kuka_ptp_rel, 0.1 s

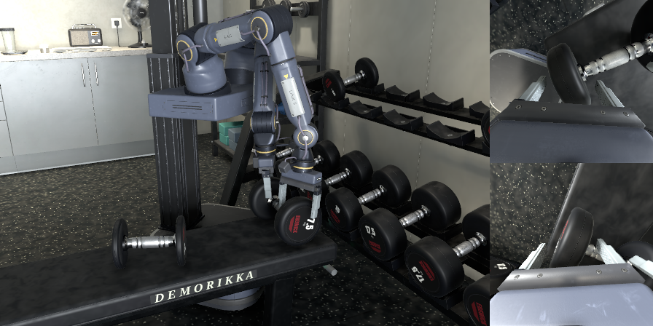R joints 22 72 -9 84 -40 23 -61, 444 -353 554, -7 -6 -100, -96 27 5, 99. L joints -55 101 -1 66 -28 34 96, 310 -219 555, 6 6 -100, 26 -96 -5, 97. Torso joints 464. Camera 763 -1534 1096, -36 88 -31, 93 37 -2

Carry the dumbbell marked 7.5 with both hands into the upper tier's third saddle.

R: PTP_REL {A1 0.04, A2 0.05, A3 0.03, A4 -0.10, A5 0.01, A6 0.04, A7 -0.04}
